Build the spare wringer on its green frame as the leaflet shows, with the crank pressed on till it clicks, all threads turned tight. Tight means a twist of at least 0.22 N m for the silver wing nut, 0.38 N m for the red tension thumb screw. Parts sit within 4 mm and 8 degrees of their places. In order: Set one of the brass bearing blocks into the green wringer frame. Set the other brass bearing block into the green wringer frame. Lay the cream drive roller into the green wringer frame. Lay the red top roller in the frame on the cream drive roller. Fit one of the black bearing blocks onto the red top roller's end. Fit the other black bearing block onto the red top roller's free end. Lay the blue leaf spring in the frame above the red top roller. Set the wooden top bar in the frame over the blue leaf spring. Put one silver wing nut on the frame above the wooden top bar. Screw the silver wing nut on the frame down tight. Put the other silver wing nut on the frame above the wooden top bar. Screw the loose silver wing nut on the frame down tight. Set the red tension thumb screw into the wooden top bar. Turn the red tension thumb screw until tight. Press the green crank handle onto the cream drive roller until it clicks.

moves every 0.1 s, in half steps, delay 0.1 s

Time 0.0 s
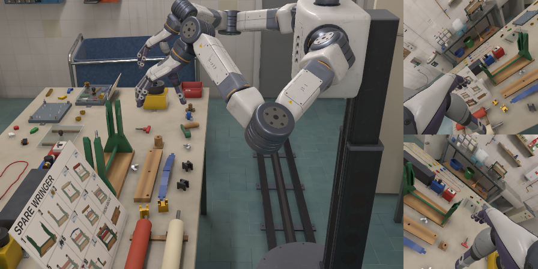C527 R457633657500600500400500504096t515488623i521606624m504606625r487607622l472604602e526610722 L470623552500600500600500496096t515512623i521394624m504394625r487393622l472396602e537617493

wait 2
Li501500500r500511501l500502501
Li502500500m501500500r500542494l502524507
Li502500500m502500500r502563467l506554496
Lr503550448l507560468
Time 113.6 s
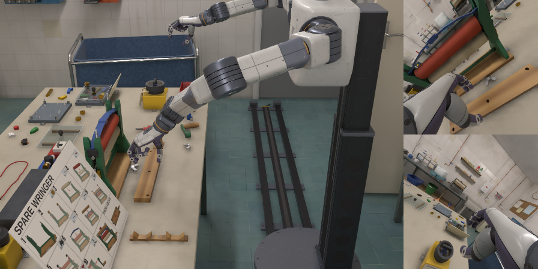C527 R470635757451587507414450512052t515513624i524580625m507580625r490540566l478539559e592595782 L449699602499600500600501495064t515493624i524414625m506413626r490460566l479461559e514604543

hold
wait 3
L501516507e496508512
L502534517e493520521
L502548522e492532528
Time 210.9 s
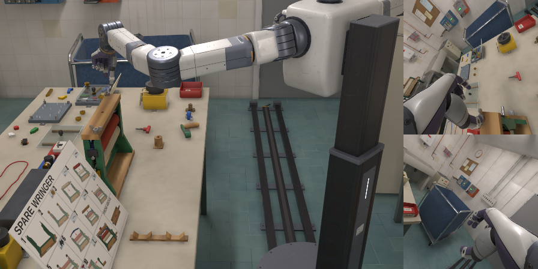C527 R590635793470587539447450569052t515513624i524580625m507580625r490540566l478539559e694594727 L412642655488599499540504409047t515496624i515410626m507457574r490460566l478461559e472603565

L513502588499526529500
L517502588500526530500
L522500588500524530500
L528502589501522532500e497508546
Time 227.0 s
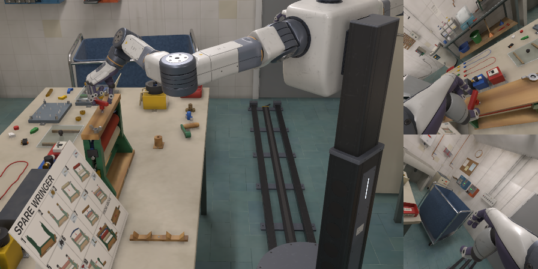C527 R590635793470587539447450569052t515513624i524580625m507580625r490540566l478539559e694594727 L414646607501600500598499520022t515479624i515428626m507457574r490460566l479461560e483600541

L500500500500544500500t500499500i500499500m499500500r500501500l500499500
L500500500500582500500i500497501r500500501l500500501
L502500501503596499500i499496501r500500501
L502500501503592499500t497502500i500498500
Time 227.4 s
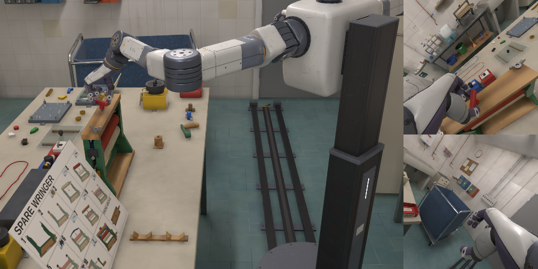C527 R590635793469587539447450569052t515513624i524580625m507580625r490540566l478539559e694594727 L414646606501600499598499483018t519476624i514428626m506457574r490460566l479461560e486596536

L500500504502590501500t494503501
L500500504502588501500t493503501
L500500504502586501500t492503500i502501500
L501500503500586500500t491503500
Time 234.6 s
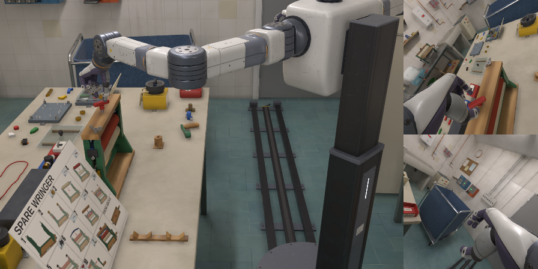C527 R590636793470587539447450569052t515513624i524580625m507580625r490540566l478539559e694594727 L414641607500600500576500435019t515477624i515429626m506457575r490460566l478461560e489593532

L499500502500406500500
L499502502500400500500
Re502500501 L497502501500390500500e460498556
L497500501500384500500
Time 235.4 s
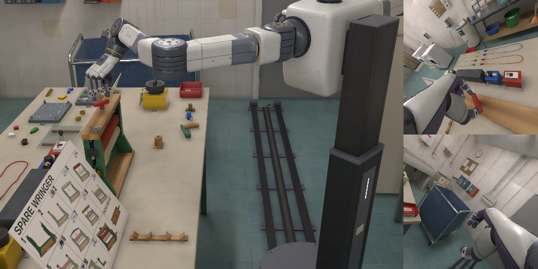C527 R590636793470587539447450569052t515513624i524580625m507580625r490540566l478539559e694594727 L414640607499600501570500572020t515478624i515429626m506457575r490460566l478461560e477593551

L503502499499422497500e476500568
L503508499499446497500
L501516498498462499500
L500524500498480499500
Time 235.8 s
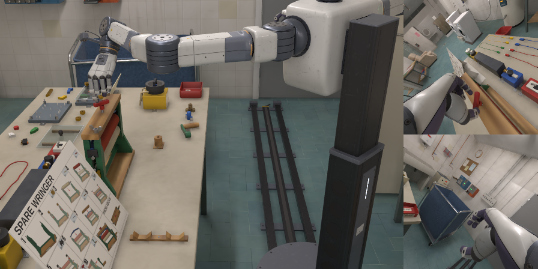C527 R590635793470587539447450569052t515513624i524580625m507580625r490540566l478539559e694594727 L414642607500600500526500597020t515478624i515429626m506457575r490460566l478461560e472593565

L500526500500498500500
L499518502501538498500
L501508498501580498500
L501502498502604501500
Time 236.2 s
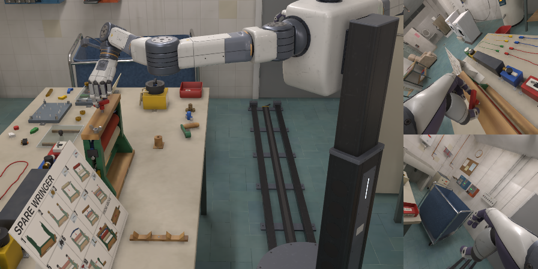C527 R590636794470587539447450569052t515513624i524580625m507580625r490540566l478539559e694594727 L414646607501600500537500593021t516478624i514427626m506457575r490460566l478461560e472595565

L498502499502612501500i501502500
L496502503500612500500t495499500
L496502503500612500500t494499500i502502500
L498502504502610501500t493498500
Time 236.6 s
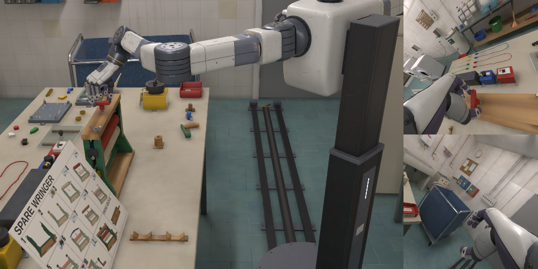C527 R590635793469587539447450569052t515513624i524580625m507580625r490540566l478539559e694594727 L414646606500600500591500541021t520479625i514428626m506457575r490460566l478461560e479594547

L498502504502612501500t492498499i502502499
L498502504502604501500t491498499
L498502504502596501500t491498499i502503499
L498500504502590501500
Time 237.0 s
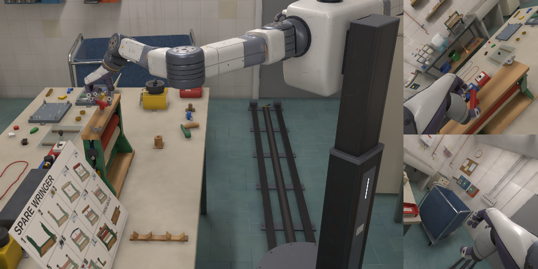C527 R590635793469587539447450569052t515513624i524580625m507580625r490540566l478539559e694594727 L414646606501600500595499468021t518479624i514427625m506457575r490460566l478461560e488593534

L499500502500586500500t492497499
L499500502500584500500t492497499i502504500
L501500503502586501500
L501500503502588501500
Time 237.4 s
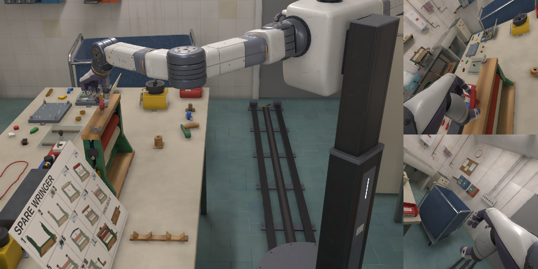C527 R590635793469587539447450569052t515513624i524580625m507580625r490540566l478539559e694594727 L414646606501600499566499425021t516479624i515428625m506457575r490460566l478461560e489593533

L499502502500592500500t491496499i502504500
Re500502500 L499502502500602500500e452502570
L501500503500604500500
L501500503500590500500
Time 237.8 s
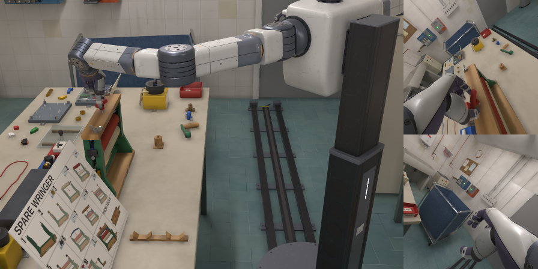C527 R590635793469587539447450569052t515513624i524580625m507580625r490540566l478539559e694594727 L414646606501600500508500400021t515478624i515428625m506457575r490460566l478461560e482594542

L501496503500562500500
L502476501500518500500t492495499
L502464501500488500500i501504500
L502468501500484500500t492494498
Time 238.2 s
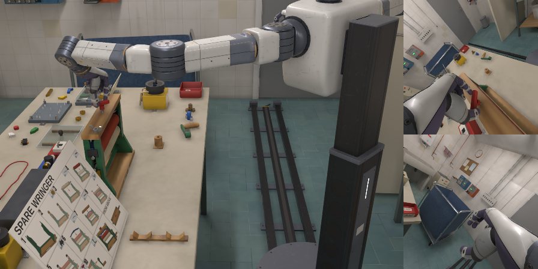C527 R590636793470587539447450569052t515513624i524580625m507580625r490540566l478539559e694594727 L414644606501600501468501405021t514479625i516429626m506457575r490460566l478461560e476594553

L502486501i500501500
Lt504501500i499498500
Lt507503501i499497500
Lt507504501i499498500
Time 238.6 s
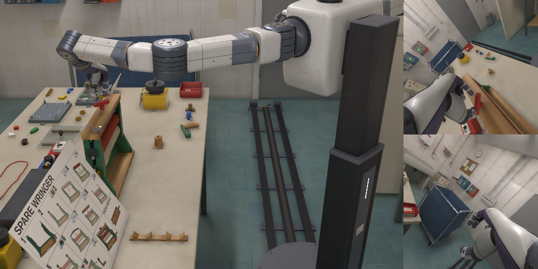C527 R590636794470587539447450569052t515513624i524580625m507580625r490540566l478539559e694594727 L414641607500600501473501404016t510475624i516431626m506457575r490460566l478461560e477593551

hold
hold
L501500498
hold
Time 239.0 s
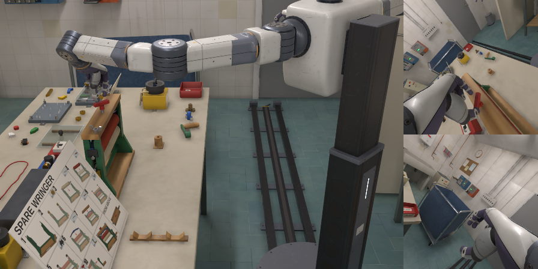C527 R590635793469587539447450569052t515513624i524580625m507580625r490540566l478539559e694594727 L414641607500600500473501404019t515478624i516429626m506457575r490460566l478461560e477593551

hold
hold
hold
L500500500499454502500
L500500500497410501500
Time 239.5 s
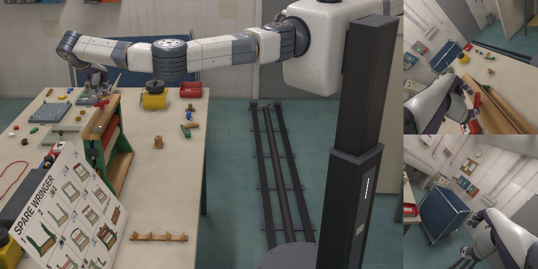C527 R590635793470587539447450569052t515513624i524580625m507580625r490540566l478539559e694594727 L414641606500600500473500404020t515478624i516429626m506457575r490460566l478461560e477593551

L502498496500394500500
L502496496502402501500
L500498500502408501500
L500500504502412501500
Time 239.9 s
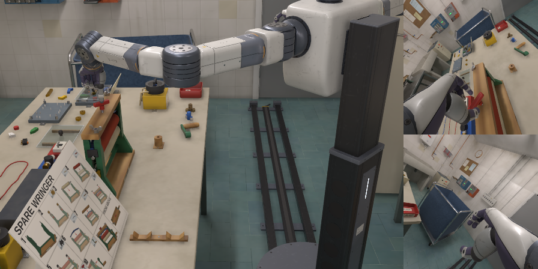C527 R590635793469587539447450569052t515513624i524580625m507580625r490540566l478539559e694594727 L414641606501600499538499407020t515478624i516429626m506457575r490460566l478461560e486593536

L500500504502412501500
L499500502502410501500
L500500500500410500500
L500500500500404500500
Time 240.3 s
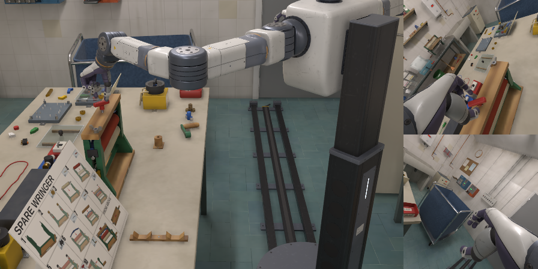C527 R590636793470587539447450569052t515513624i524580625m507580625r490540566l478539559e694594727 L414641606500600500585500447020t515478624i516429626m506457575r490460566l478461560e490593532

L499500502500394500500
Re500502500 L497500501498388499500e454498562
L497500501498384499500
L497496501497384501500
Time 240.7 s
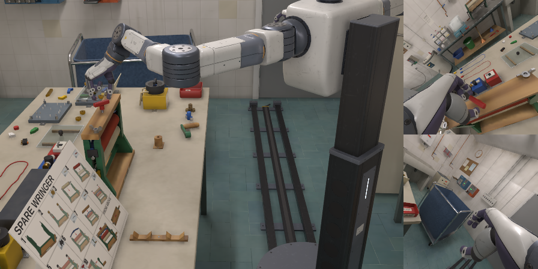C527 R590635793470587539447450569052t515513624i524580625m507580625r490540566l478539559e694594727 L414641606501600501599499517020t515478624i516429626m506457575r490460566l478461560e484593539

L500502500498384499500
L500502500498390499500
L500502500499410497500
L503504499499432497500e478500560
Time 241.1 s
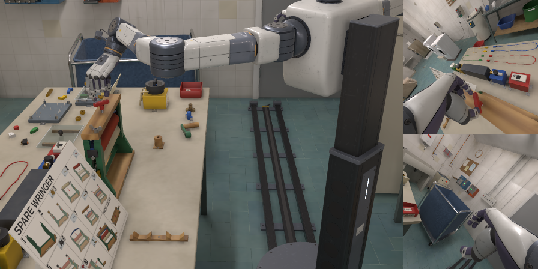C527 R590635793470587539447450569052t515513624i524580625m507580625r490540566l478539559e694594727 L414641606499600501556500583020t515478624i516429626m506457575r490460566l478461560e474593557

L503510499499454497500
L503518499498470499500
L500526500498486499500
L500526500500512500500
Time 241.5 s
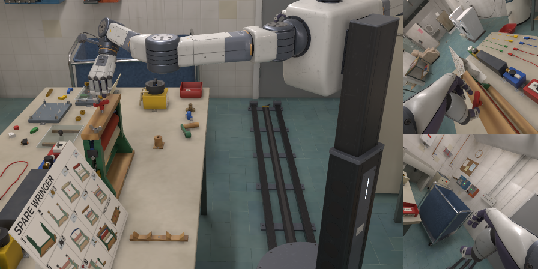C527 R590635793470587539447450569052t515513624i524580625m507580625r490540566l478539559e694594727 L414643606500600500522500598020t515478624i516429626m506457575r490460566l478461560e471594566

L500514500500556500500
L501504498500592500500
L501500498500608500500
L498500499502612501500t495499500
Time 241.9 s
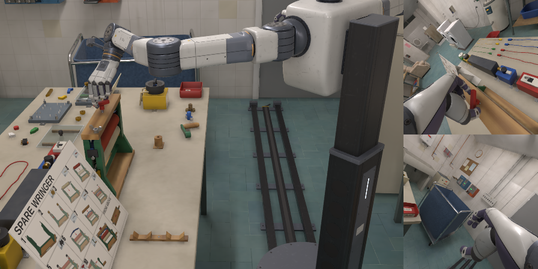C527 R590636794470587539447450569052t515513624i524580625m507580625r490540566l478539559e694594727 L414646606500600500543500590021t518479624i514428626m506457575r490460566l478461560e474594559

L497500501503612499500t493498500
L496500503500612500500t491498500
L498500504500612500500
L501500503502610501500t490498499
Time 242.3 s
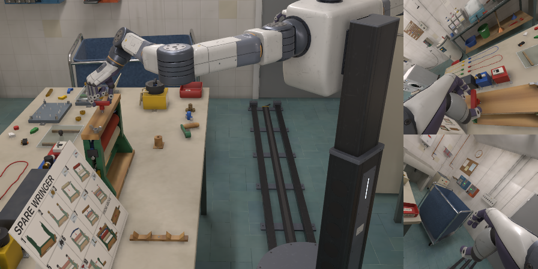C527 R590635793469587539447450569052t515513624i524580625m507580625r490540566l478539559e694594727 L414646606501600500594499534021t520479625i514428626m506457575r490460566l478461560e482594541

L499500502502600501500t490498499i502502499
L499500502502592501500i502503499
L499500502502590501500t490498499
L499500502502586501500i502504500
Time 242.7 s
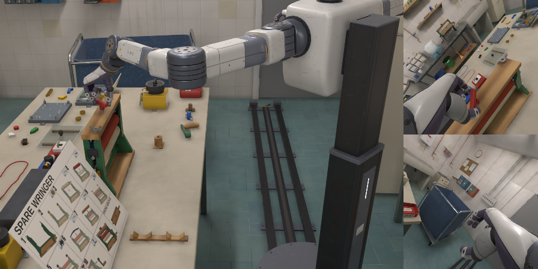C527 R590635793469587539447450569052t515513624i524580625m507580625r490540566l478539559e694594727 L414646606501600500589499455021t517478625i514427625m506457575r490460566l478461560e489593532

L499500502500584500500
L499500502500586500500i502504500
L500500500502590501500t491498498
Re500502500 L502500501502598501500i502505499e461502554
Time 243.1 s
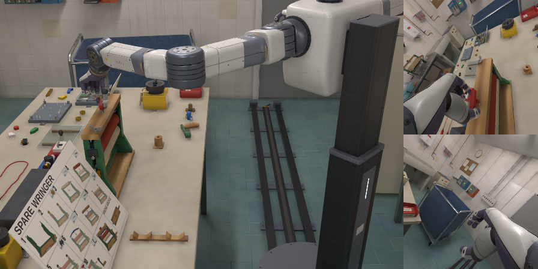C527 R590635793469587539447450569052t515513624i524580625m507580625r490540566l478539559e694594727 L414646606501600500556499417021t516478625i515428625m506457575r490460566l478461560e487593534

L502500501500606500500
L499498502499598502500
L501498503500582500500
L502486501500544500500t492497499
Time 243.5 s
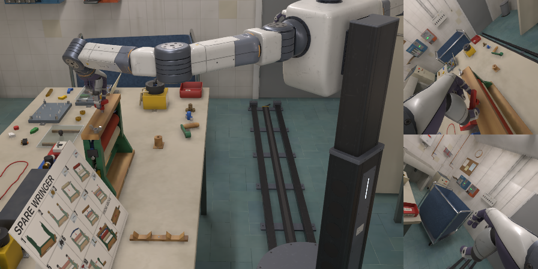C527 R590635793470587539447450569052t515513624i524580625m507580625r490540566l478539559e694594727 L414646606500600500483500401021t515478624i515428625m506457575r490460566l478461560e479594548

L502468501500502500500i501505500
L501462498500454500500
L503474499497414501500t493495499
L504494497498398499500t502499500i499498500
